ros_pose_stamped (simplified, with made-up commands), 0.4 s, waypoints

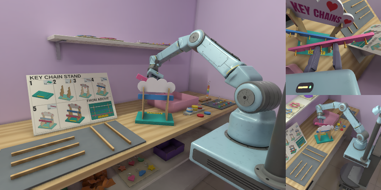R 599 52 1011, -48 66 -59, 47 75 46, 34. Base. Camera -100 691 1151, 74 -62 -24, -64 -77 3
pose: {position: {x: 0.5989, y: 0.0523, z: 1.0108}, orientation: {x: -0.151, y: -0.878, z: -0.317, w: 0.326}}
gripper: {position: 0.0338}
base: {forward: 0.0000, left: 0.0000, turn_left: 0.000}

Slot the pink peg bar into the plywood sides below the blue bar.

pose: {position: {x: 0.5853, y: 0.0380, z: 0.9171}, orientation: {x: -0.312, y: -0.811, z: -0.202, w: 0.452}}
gripper: {position: 0.0000}
